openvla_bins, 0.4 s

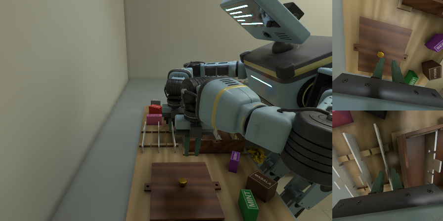R 36 89 952, -2 92 38, 100 1 4, 20. L 82 132 641, -2 92 39, 100 0 4, 21. Base. Camera 511, 2 -92 -39

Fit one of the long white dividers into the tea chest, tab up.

128 126 127 128 128 128 1 128 128 128 128 128 128 49 128 128 128
